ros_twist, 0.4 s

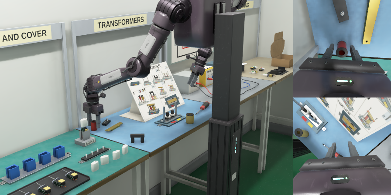R 287 -312 162, 27 33 -91, 77 -63 0, 40. L 517 298 29, 0 0 -100, -100 1 0, 53. Base. Camera -913 1665 774, 59 -75 -29, -79 -61 -1

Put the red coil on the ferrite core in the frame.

right_twist: {linear: {x: 0.000, y: 0.000, z: 0.000}, angular: {x: 0.00, y: 0.00, z: 0.00}}
right_gripper: {position: 0.040}
left_twist: {linear: {x: -0.001, y: -0.001, z: 0.001}, angular: {x: 0.00, y: 0.00, z: 0.00}}
left_gripper: {position: 0.013}
cmd_vel: {linear: {x: 0.000, y: 0.000}, angular: {z: 0.000}}
